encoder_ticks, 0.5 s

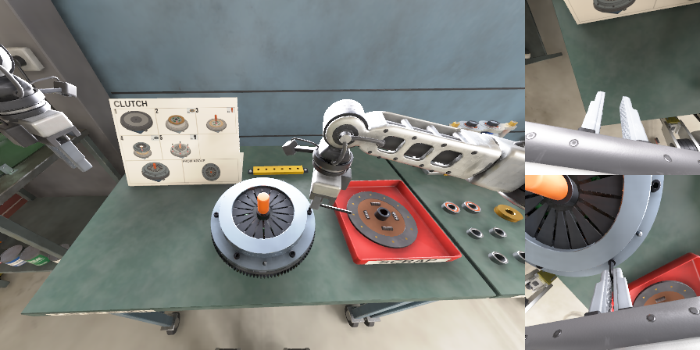R joints 76 40 -78 117 -98 97 2, 376 -129 146, 0 0 -100, 96 -30 0, 5. L joints 85 73 -71 95 -90 104 1, 420 419 233, 0 0 -100, -34 -94 1, 24. Torso joints 470. Base. Head 0 45. Camera 121 0 495, 71 0 -71, 0 -100 0
2913,2509,1163,3381,932,3154,2074,5,3010,2883,1245,3128,1024,3236,2062,24,470,0,0,2048,2049,2560

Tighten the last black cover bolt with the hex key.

2948,2504,1123,3361,946,3130,1378,0,3011,2883,1245,3128,1024,3236,2062,24,470,0,0,2048,2049,2560
